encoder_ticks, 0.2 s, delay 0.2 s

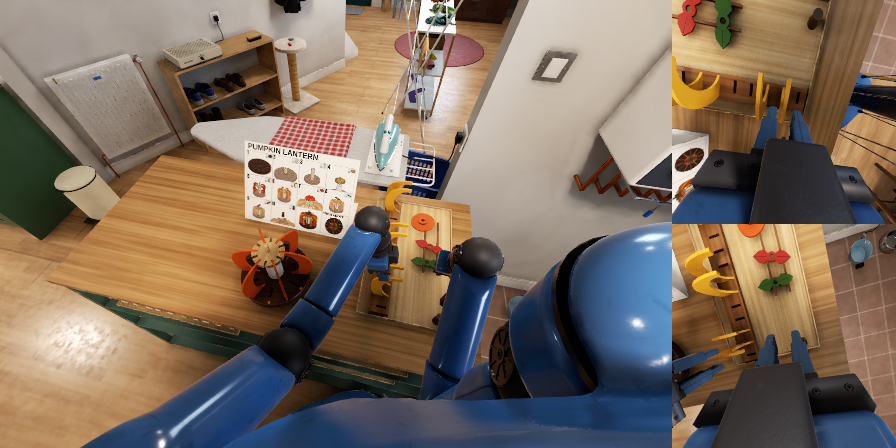R joints 35 -12 141 0 -107 0, 338 -397 1088, 30 -21 -93, -58 -82 0, 22. L joints -50 35 69 14 -98 -68, 407 -260 1033, -13 -22 -97, -86 51 0, 22. Torso joints 823. Base. Camera 101 -23 1740, 58 -18 -80, -30 -95 0
2446,1914,3650,2047,828,2050,22,1478,2445,2829,2208,933,1276,22,823,0,0,2048

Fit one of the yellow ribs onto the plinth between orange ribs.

2446,1915,3650,2047,828,2050,22,1477,2441,2758,2207,1005,1258,22,823,0,0,2048
